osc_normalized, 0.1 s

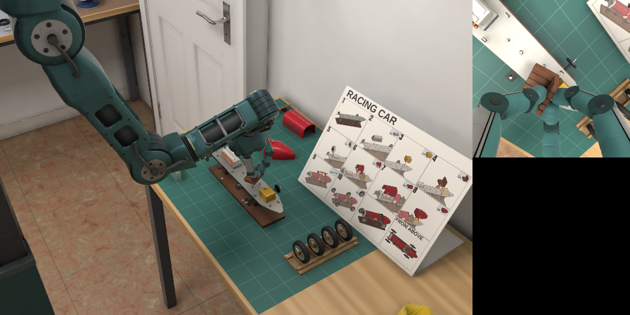R 496 2 140, 23 -3 -97, 28 -95 10, 5, tips 0 -14 152, 8 4 151, -8 5 151. Base. Camera -84 -842 997, 41 67 -62, 85 -53 -2

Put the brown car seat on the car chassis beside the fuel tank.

[0.025, -0.012, -0.029, 0.041, 0.114, -0.114, 1.00, 0.000, 0.000, 0.000, 0.000, 0.000, 0.000, 0.000, 0.000, 0.000, 0.000, 0.000, 0.000]
